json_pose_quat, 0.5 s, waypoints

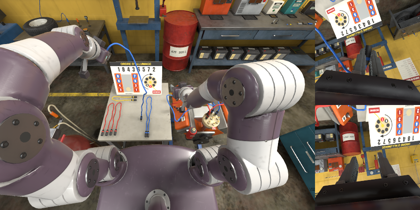R 469 -110 1231, 82 15 -55, -19 98 0, 50. L 476 232 1428, 73 5 -68, 32 85 41, 15. Base. Head 0 57. Camera 11 1 1748, 54 0 -84, 0 -100 0
{"right": {"position": [0.469, -0.110, 1.231], "rotation": [0.472, -0.083, 0.877, 0.044], "gripper": 0.050}, "left": {"position": [0.476, 0.232, 1.428], "rotation": [0.379, 0.237, 0.885, 0.129], "gripper": 0.015}, "base": [0.000, 0.000, 0.000], "head": [0.001, 0.999]}

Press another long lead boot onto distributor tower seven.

{"right": {"position": [0.469, -0.107, 1.231], "rotation": [0.471, -0.086, 0.876, 0.046]}, "left": {"position": [0.493, 0.261, 1.554], "rotation": [0.473, 0.274, 0.799, 0.249], "gripper": 0.000}}
